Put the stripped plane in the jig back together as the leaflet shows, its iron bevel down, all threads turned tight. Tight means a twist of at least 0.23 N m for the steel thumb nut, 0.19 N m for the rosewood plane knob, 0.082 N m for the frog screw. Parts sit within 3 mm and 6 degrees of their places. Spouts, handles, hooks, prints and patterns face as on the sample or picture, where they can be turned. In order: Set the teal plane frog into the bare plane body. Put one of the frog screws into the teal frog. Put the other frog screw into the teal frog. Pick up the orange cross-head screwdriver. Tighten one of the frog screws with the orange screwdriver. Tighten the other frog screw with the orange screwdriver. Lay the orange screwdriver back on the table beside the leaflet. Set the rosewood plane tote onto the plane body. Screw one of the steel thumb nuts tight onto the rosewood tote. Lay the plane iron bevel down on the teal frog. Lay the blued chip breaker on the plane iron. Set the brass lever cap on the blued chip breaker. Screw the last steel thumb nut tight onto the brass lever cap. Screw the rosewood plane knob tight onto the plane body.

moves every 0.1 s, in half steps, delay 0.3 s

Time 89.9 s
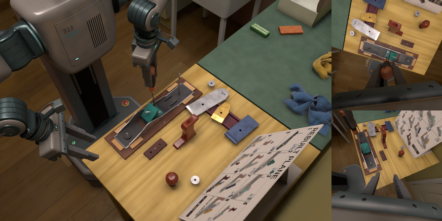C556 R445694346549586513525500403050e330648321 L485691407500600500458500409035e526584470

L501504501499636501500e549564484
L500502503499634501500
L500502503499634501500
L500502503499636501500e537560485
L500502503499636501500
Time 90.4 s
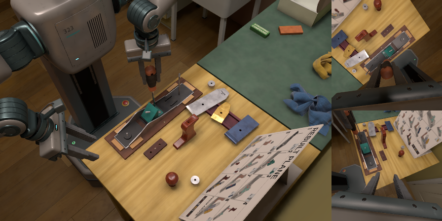C556 R445694346549586513525500403050e330648321 L485691407500600501400500490035e538597467

L500502503499636501500
L499502501499636501500e527558484
L500502500501636501500
L500502500501634501500e525554484
L499502501499634501500
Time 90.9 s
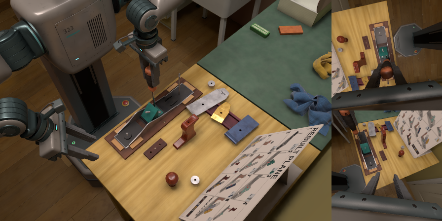C556 R445694346549586513525500403050e330648321 L485692408501600500442501581035e546609464

L500502503499634501500e521554489
L500502503499636501500
L500502503499636501500e516554488
L499502501500636500500
L499502501500634500500e513550485
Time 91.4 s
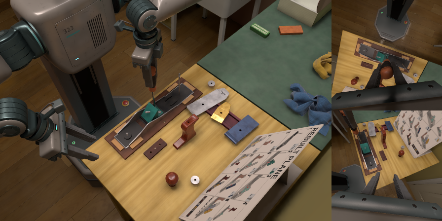C556 R445694346549586513525500403050e330648321 L485692407502600500540500592035e550620460

L499502501500624500500
L500502503499606501500
L500494503499560501500
L500488503499510501500e499494504
L497486503500460500500
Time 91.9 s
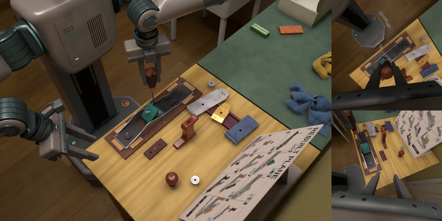C556 R445694346549586513525500403050e330648322 L485692407501600499597499523035e553631457

L497488503500428500500
L499494504500400500500
L502498504499382501500e491460516
L502498504499370501500
L500498503499368501500
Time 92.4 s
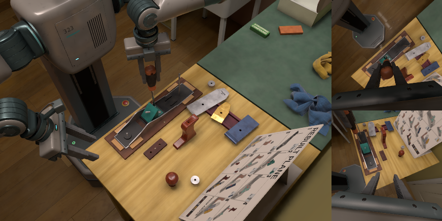C556 R445694346549586513525500403050e330648322 L485690407501600499597500526035e553630457

L500496503500366500500e485454514
L500498503500366500500
L500498503500366500500e480448517
L499498504499368501500
L499496504499368501500
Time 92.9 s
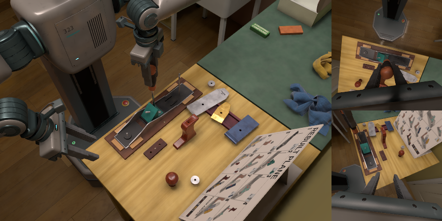C556 R445694346549586513525501403050e330648322 L485690407501600500530500595035e550620461

L500496503499368501500e477450517
L500498503500366500500
L500498503500366500500
L499498504500366500500e468448515
L500498503500366500500
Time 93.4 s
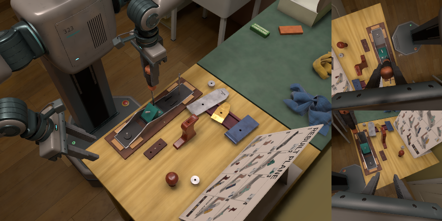C556 R445694346549586513525500403050e330648322 L485690407500600500434500575035e546609465

L500496503500366500500
L500496503500368500500e458444514
L500498503500368500500
L500498503500368500500
L500498503499366499500e441442512
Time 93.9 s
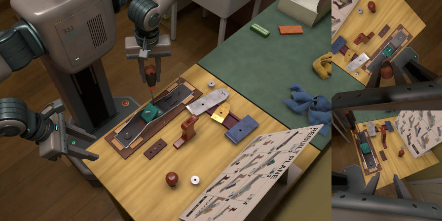C556 R445694346549586513525501403050e330648321 L485690407499600501402499481035e539597468

L500496503500368500500
L500496503500380500500
L500498503500400500500
L500506503500436500500
L500514503
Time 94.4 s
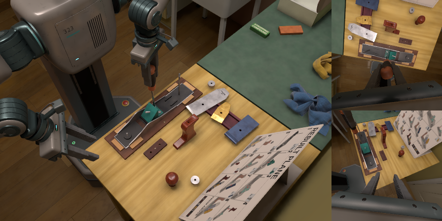C556 R445694346549586513525501403050e330648321 L485690407499600500465499406035e527584471

L502512504500492500500
hold
hold
L499502501499536499500
L499502501499574499500e539532492
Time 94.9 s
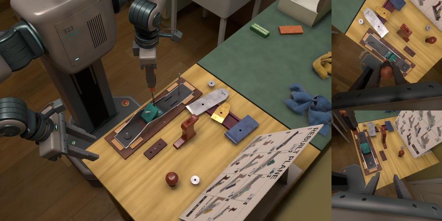C556 R445694346549586513525500403050e330648321 L485692407499600500502500400035e520579471

L500502503500610500500
L501502501499626501500
L503502503499634501500e569564489
L500502503499636501500
L500502503499636501500
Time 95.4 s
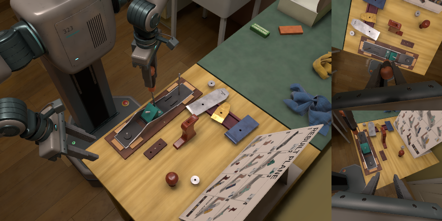C556 R445694346549586513525500403050e330648321 L485692407500600500467500406035e525583470

L500502503499636501500e550564486
L501502501499638501500
L501502501499638501500
L500502503499638501500e540564485
L500502503499636501500
